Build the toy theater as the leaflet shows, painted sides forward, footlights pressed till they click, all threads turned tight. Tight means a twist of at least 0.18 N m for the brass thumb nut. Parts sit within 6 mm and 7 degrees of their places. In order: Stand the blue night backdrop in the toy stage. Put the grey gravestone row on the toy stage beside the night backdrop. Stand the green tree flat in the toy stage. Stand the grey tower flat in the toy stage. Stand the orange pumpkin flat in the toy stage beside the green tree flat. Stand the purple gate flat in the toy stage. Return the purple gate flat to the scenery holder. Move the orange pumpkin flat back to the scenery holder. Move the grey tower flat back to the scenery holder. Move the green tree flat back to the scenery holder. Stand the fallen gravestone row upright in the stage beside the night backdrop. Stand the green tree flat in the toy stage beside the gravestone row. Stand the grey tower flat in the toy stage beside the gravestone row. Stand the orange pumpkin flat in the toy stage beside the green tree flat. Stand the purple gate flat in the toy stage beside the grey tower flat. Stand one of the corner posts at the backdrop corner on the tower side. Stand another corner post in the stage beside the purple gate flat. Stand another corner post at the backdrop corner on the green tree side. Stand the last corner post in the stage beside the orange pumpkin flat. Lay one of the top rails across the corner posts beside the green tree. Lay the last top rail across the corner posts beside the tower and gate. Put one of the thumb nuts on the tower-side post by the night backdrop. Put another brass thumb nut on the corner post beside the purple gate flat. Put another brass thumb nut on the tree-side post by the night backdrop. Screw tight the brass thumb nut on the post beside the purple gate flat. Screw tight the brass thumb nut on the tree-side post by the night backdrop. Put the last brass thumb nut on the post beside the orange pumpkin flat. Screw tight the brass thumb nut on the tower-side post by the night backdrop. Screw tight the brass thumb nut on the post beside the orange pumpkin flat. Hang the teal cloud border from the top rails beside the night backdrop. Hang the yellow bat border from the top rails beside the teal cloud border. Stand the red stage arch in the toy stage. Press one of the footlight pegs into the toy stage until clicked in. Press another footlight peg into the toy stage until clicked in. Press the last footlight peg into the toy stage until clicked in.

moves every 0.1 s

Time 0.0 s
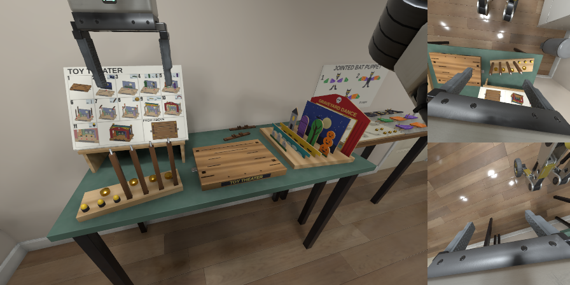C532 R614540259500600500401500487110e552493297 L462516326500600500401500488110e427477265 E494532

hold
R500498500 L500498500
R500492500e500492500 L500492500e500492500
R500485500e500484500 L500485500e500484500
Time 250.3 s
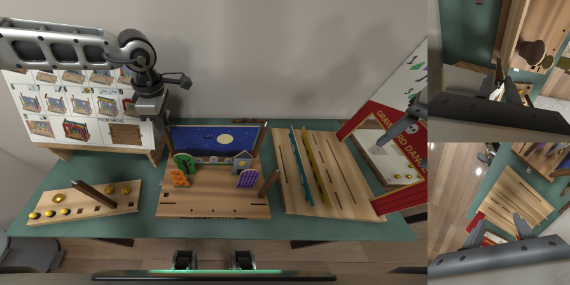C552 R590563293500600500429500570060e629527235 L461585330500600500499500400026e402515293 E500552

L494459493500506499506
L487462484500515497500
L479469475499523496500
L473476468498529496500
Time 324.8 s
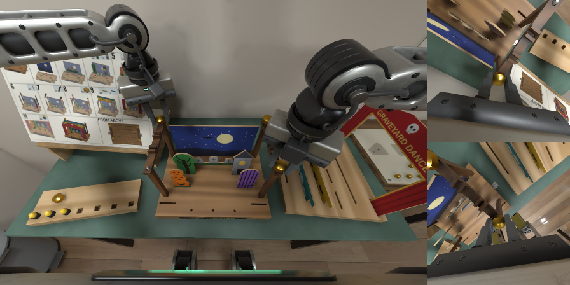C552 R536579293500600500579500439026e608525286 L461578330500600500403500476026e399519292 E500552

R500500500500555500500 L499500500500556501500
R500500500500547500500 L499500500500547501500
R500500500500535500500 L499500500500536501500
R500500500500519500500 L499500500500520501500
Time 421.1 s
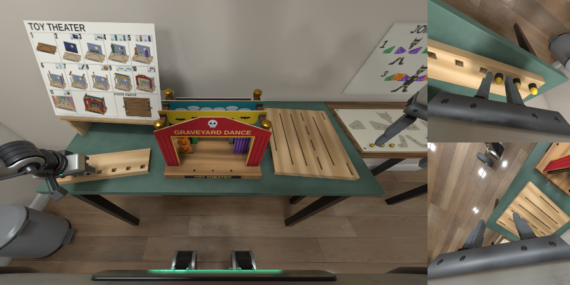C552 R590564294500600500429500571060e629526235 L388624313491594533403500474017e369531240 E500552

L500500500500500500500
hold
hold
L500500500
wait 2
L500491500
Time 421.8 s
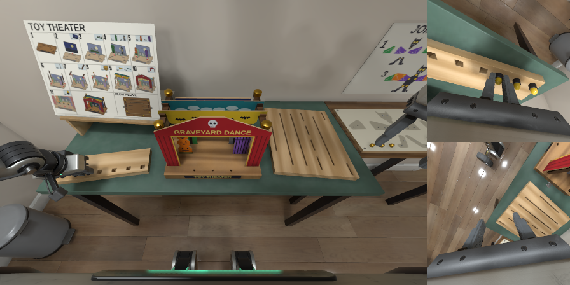C552 R590564294500600500429500571060e629526235 L388624313491594533403500474016e369531240 E500552

L500482500
L501480500
L504484499
L513489498500501500500
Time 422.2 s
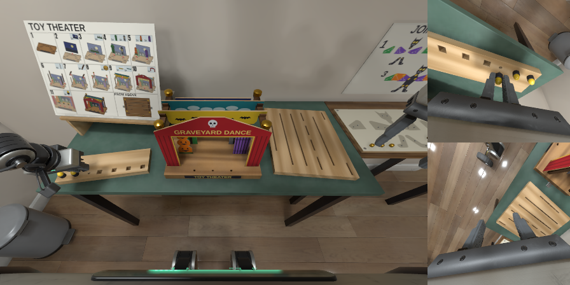C552 R590564294500600500429500571060e629526235 L389617313491594533403500474016e369530237 E500552

L525493497501502500500
L538495496501503500500
L548496494501503500500
L552497493501503500500e502504525
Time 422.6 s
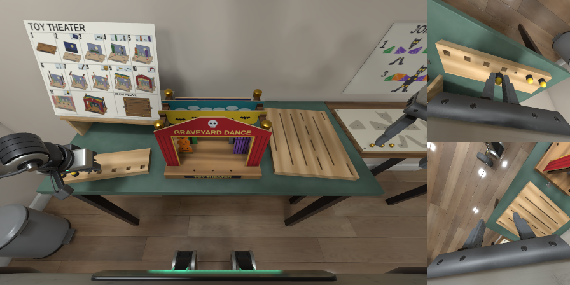C552 R590564294500600500429500571060e629526235 L404614311492593535403500478016e369531240 E500552

L553498493501504500500e506504532
L553499494501504500500
L554500493501504500500
L554501494501504500500
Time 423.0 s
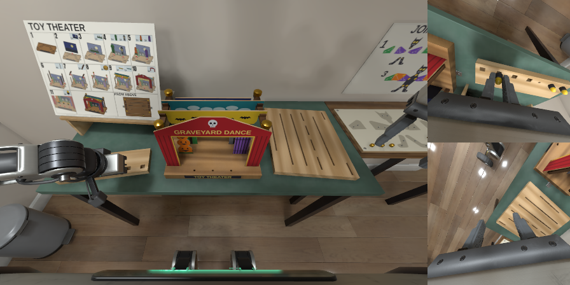C552 R590564294500600500429500571060e629526235 L427614308494593537401500483016e373533256 E500552

L553501495501504500500
L553501496500503500500e528513550
L554501496500503499500e535513550
L554502497500504500500
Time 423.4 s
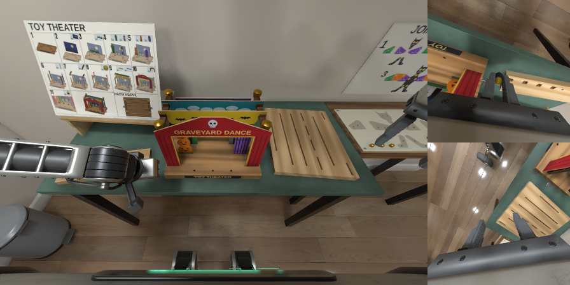C552 R590564294500600500429500571060e629526235 L450614307496592538401500488016e385539277 E500552

L554502499500504500500
L554501501499503500500
L554502501499503499500
L554502502499503499500
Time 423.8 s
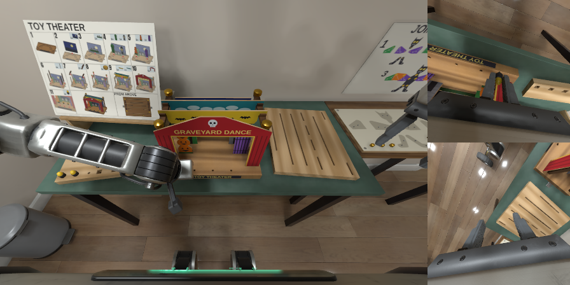C552 R590563294500600500429500571060e629526235 L473615307497593537400500493016e405546294 E500552

L554502503499503499500
L553502504499503500500
L553502505499503500500
L550503506499503500500
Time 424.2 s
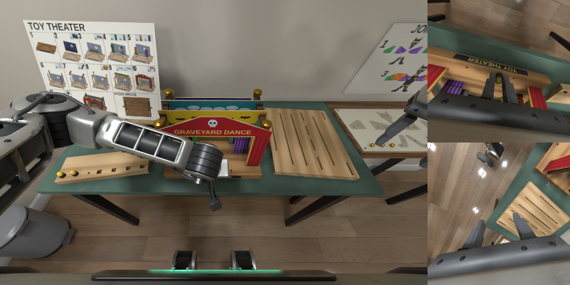C552 R590563294500600500429500571060e629526235 L497616308499593536400500497016e428550302 E500552

L545503506499502500500
L534503506499501499500
L522502506499501499500
L512502509
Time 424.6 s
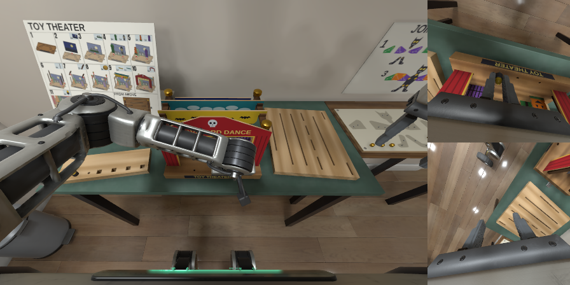C552 R590563294500600500429500571060e629526236 L512617311500594534400500499016e442552303 E500552

L507503512
L503502510
L501501506
hold
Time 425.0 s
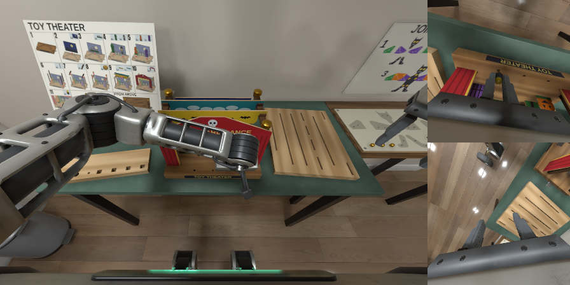C552 R590563294500600500429500571060e629526235 L514618315500594534400500499016e443552303 E500552

hold
hold
L500500500
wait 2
L500501500
L501503500
L501505500
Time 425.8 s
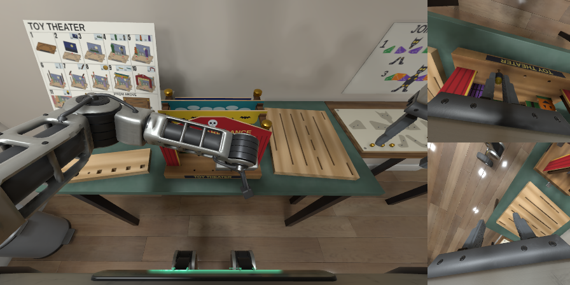C552 R590563294500600500429500571060e629526235 L514619315500594534400500499016e444552303 E500552

L501506500
L500506500
L500506500
L500508500
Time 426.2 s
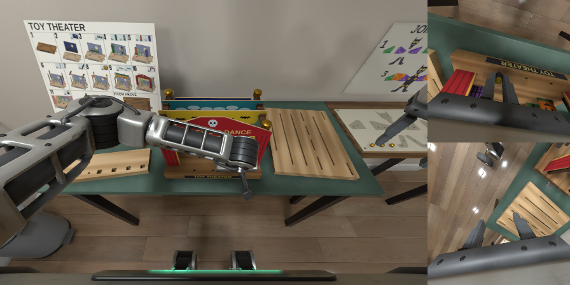C552 R590563294500600500429500571060e629526236 L514620315500594534400500499016e444553303 E500552

L500509500
L500510500
L500511500
L500513500
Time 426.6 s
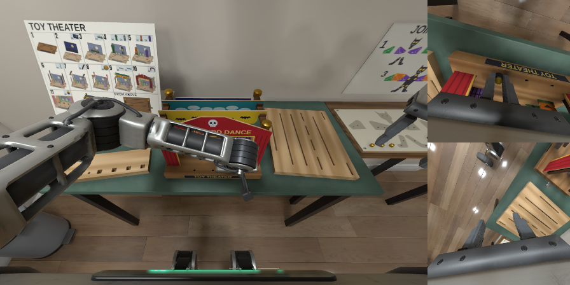C552 R590563294500600500429500571060e629526236 L514622315500594535400500499016e444554303 E500552

L500512500
L500514500
L500517500
L500519500
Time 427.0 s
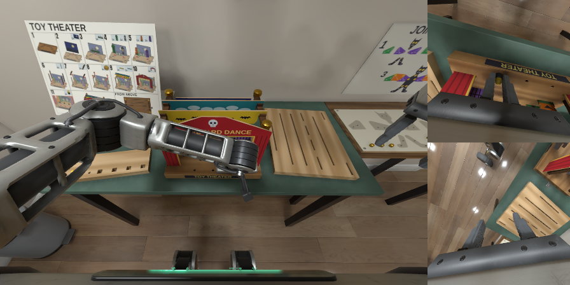C552 R590563294500600500429500571060e629526236 L514622316500593536400500499017e445554303 E500552

L500501501499500500500
hold
hold
hold
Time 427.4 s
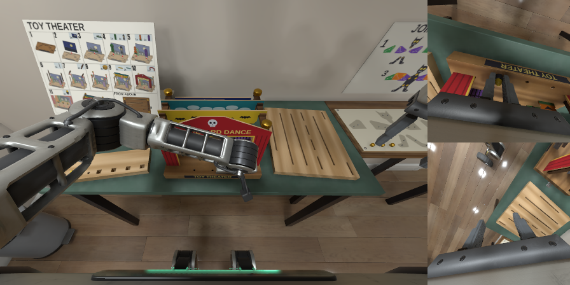C552 R590563294500600500429500571060e629526236 L514623315500594535400500499016e445554302 E500552

hold
hold
L501498500499501500500
L500497500
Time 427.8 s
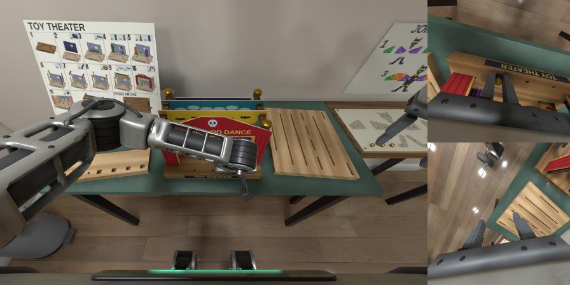C552 R590563294500600500429500571060e629526235 L514623315500594534400500500016e445554302 E500552

hold
hold
L500498500501500500512
hold
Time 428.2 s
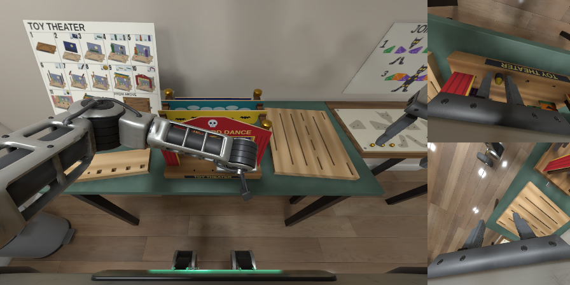C552 R590563294500600500429500571060e629526235 L514622316500594534400500500028e444554302 E500552

L500492496
L499484493
L493481492
L485484492500499500500
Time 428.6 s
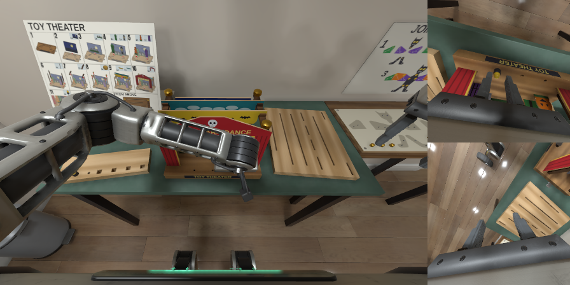C552 R590563294500600500429500571060e629526235 L512616313500594535400500500028e443551303 E500552

L473491491500498500500
L462497490501498500500
L460500491501498500500
L463501492501498500500
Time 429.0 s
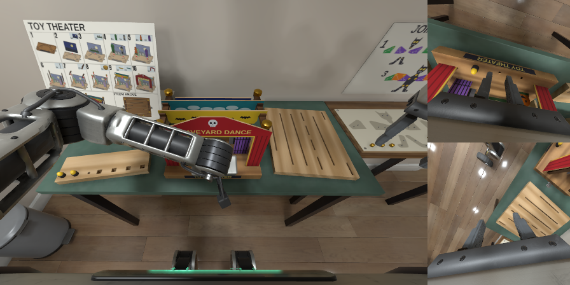C552 R590563294500600500429500571060e629526235 L497614309500593536400501497028e430549303 E500552

L464500494
L462498496501498501500
L456498497
L450498497501497500500
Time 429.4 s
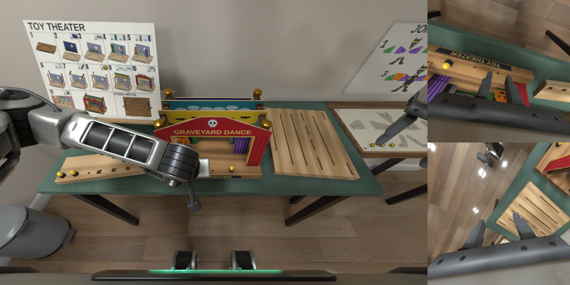C552 R590563294500600500429500571060e629526235 L479613307498593537400500495028e414546298 E500552

L447497497500497500500
L446497498500497500500
L446498499500497501500
L446498500501497501500
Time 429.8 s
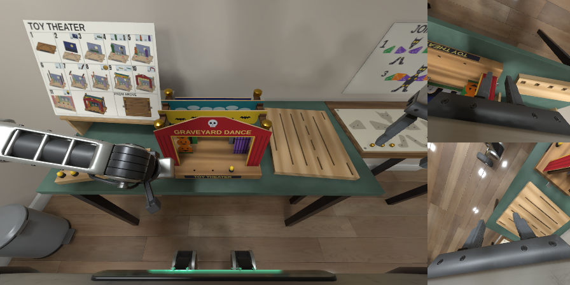C552 R590563294500600500429500571060e629526235 L456612306496593537401500490028e392540285 E500552

L446498501500497500500
L446498502500496500500
L447499503499496500500
L447499504499497500500
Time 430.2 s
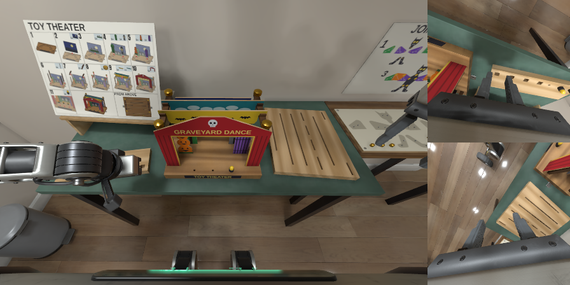C552 R590563294500600500429500571060e629526235 L433611307495593537401501485028e376534263 E500552

L446498504499497500500
L446499504500496501500
L446499505500496501500
L446499504499497500500
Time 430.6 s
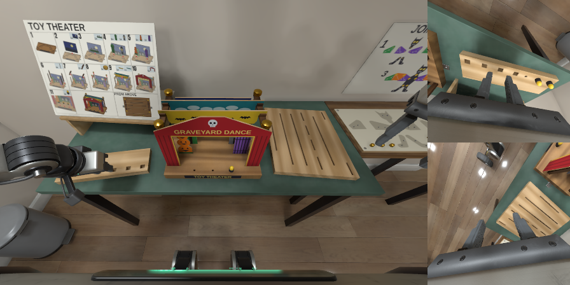C552 R590563294500600500429500571060e629526235 L409611309493593536402500480028e370531242 E500552

L446500504499497500500
L447501505499497500500
L449502505499497500500
L453503504499497500500
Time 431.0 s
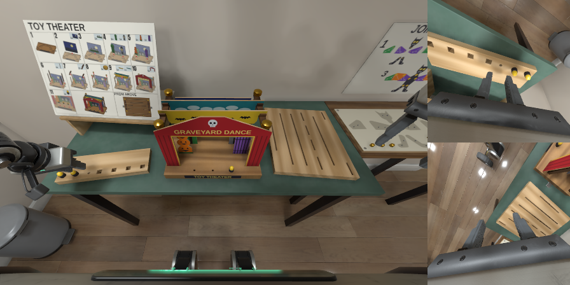C552 R590563294500600500429500571060e629526235 L387611310492594534403501476028e369529231 E500552

L465503503
L477503502500498500500
L487502501
L493501501
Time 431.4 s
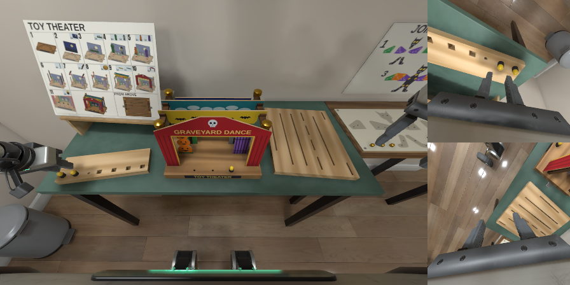C552 R590563294500600500429500571060e629526235 L378613311491594534404501473028e369529229 E500552

hold
L500500500
hold
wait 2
L501507500
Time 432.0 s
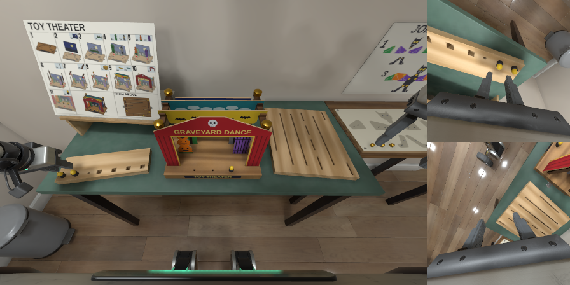C552 R590563294500600500429500571060e629526235 L377613311491594534404501473028e369529229 E500552

L501515500
L500521501
L500521501
L501518501
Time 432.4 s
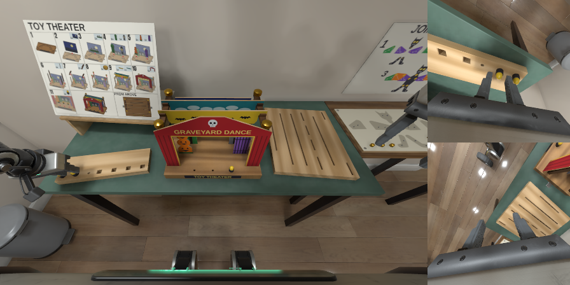C552 R590563294500600500429500571060e629526235 L378621311491594534404501473028e369530234 E500552

L501513500
L500507500
hold
hold
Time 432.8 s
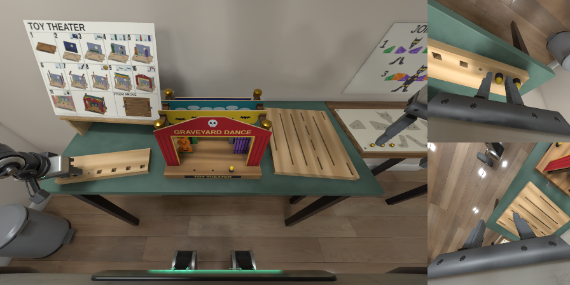C552 R590563294500600500429500571060e629526235 L378624311491594534404501473028e369530236 E500552

L501500500499501500472
hold
L500500500500500500500
hold
hold
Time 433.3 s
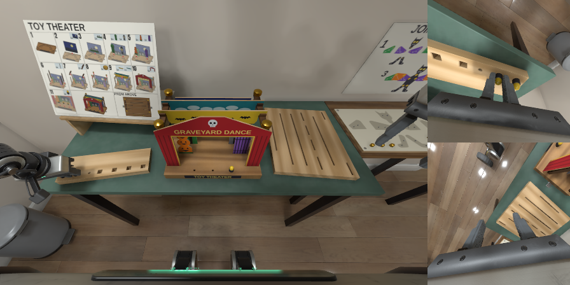C552 R590563294500600500429500571060e629526235 L378624311492594533403501474016e369530236 E500552

hold
L500490500
L500481500
L501480500
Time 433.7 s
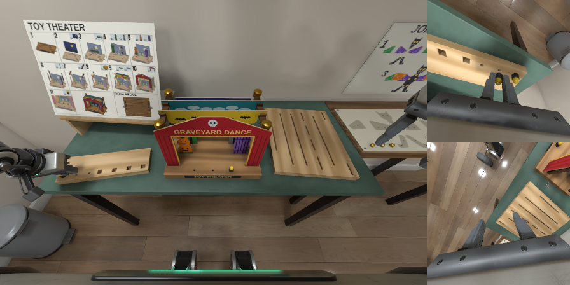C552 R590563294500600500429500571060e629526235 L378619311491594533403500474016e369530234 E500552

L505484500
L515489499500501500500
L528493498501502500500
L541495496501503500500
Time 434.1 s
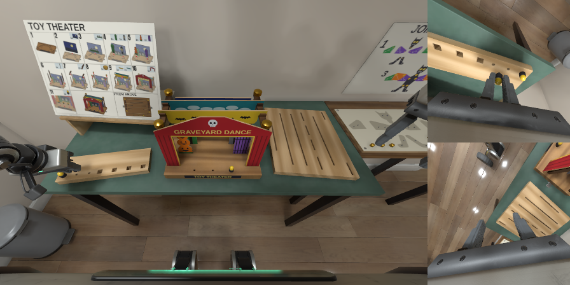C552 R590563294500600500429500571060e629526235 L387614311492594534403500476016e369529232 E500552

L551496495501504500500
L555497495501504500500
L555499495501504500500
L555500495501504500500e503505534
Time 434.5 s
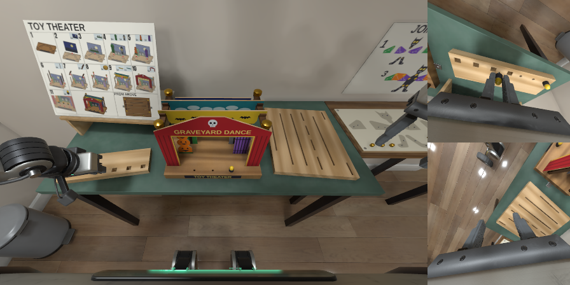C552 R590563294500600500429500571060e629526235 L410614308494593536402500482016e369531239 E500552

L555500495500504500500e507504541
L555499496500504500500
L555501496500504499500
L555502496501504499500
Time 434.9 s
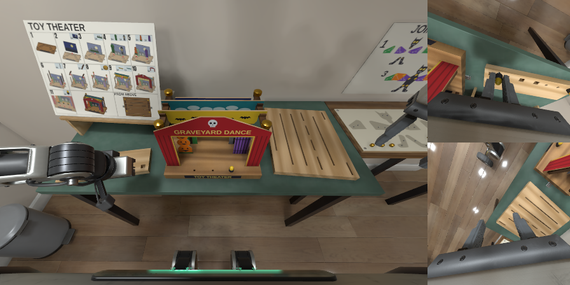C552 R590563294500600500429500571060e629526235 L434614307496593537401501487016e374534258 E500552

L556502497501504500500
L556501498500504500500e537514555
L555501500500503500500
L555502501499503500500
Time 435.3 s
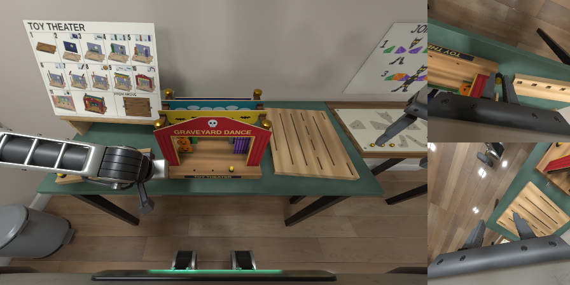C552 R590563294500600500429500571060e629526235 L458614306497593537400500492016e388540281 E500552

L556502502499503499500
L556502504499503499500
L555502505499504499500
L552502506499503500500
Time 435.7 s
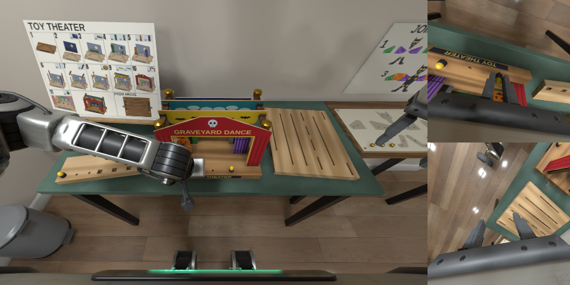C552 R590563294500600500429500571060e629526235 L482615308500593536400501497016e410546296 E500552

L548502507499503500500
L538502507
L525502506499501499500
L514503509
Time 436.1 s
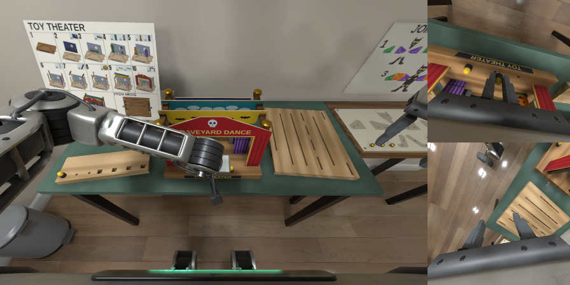C552 R590563294500600500429500571060e629526235 L496616311501594534400501499016e425549302 E500552

L508503512
L503502510
L502501506
hold
